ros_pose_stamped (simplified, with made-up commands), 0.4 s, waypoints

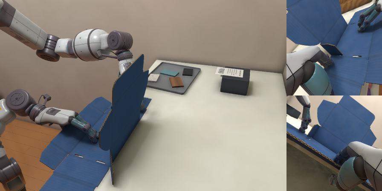R 463 344 783, 45 23 -87, 77 39 50, 56, tips 26 54 150, 30 130 153, 8 129 154. L 427 604 820, 3 0 -100, -95 30 -3, 119, tips 23 14 152, 30 -130 154, 6 -131 154. Base. Camera 1113 105 1370, -65 54 -53, 66 75 -5
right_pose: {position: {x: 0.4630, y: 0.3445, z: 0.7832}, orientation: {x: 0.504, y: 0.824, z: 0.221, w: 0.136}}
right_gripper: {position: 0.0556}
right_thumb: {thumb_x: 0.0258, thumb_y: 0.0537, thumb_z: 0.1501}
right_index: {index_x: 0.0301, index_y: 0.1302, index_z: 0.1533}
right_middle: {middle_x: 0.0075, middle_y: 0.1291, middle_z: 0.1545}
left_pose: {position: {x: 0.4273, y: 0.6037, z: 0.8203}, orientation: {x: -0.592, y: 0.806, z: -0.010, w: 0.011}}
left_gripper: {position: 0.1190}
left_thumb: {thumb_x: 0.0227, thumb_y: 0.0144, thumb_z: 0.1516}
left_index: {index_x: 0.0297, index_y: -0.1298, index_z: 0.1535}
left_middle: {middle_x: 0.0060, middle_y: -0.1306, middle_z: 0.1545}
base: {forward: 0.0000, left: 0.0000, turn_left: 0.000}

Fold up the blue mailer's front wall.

right_pose: {position: {x: 0.4611, y: 0.3437, z: 0.7946}, orientation: {x: 0.524, y: 0.847, z: 0.082, w: 0.048}}
right_gripper: {position: 0.0346}
right_thumb: {thumb_x: 0.0243, thumb_y: 0.0638, thumb_z: 0.1452}
right_index: {index_x: 0.0309, index_y: 0.1338, index_z: 0.1506}
right_middle: {middle_x: 0.0065, middle_y: 0.1080, middle_z: 0.1560}
left_pose: {position: {x: 0.4261, y: 0.6046, z: 0.8239}, orientation: {x: -0.595, y: 0.804, z: -0.002, w: 0.002}}
left_gripper: {position: 0.1183}
left_thumb: {thumb_x: 0.0272, thumb_y: 0.0144, thumb_z: 0.1516}
left_index: {index_x: 0.0305, index_y: -0.1302, index_z: 0.1537}
left_middle: {middle_x: 0.0046, middle_y: -0.1281, middle_z: 0.1556}
base: {forward: -0.0001, left: -0.0003, turn_left: -0.001}
